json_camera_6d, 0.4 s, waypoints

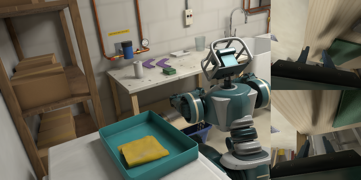R 817 86 1891, 72 44 53, -45 -28 85, 44. L 639 144 1815, 56 65 52, -46 -28 84, 44. Base. Camera 1390, -14 -92 -38
{"right": {"position": [0.817, 0.086, 1.891], "rotation": [-0.522, 0.853, 0.000, -0.453, -0.278, 0.847], "gripper": 0.044}, "left": {"position": [0.639, 0.144, 1.815], "rotation": [-0.689, 0.711, -0.144, -0.465, -0.280, 0.840], "gripper": 0.044}, "base": [0.000, 0.000, 0.000]}

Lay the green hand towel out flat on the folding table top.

{"right": {"position": [0.817, 0.085, 1.891], "rotation": [-0.522, 0.853, 0.001, -0.453, -0.278, 0.847], "gripper": 0.044}, "left": {"position": [0.639, 0.143, 1.815], "rotation": [-0.688, 0.711, -0.143, -0.465, -0.281, 0.840], "gripper": 0.044}, "base": [0.068, 0.006, 0.009]}
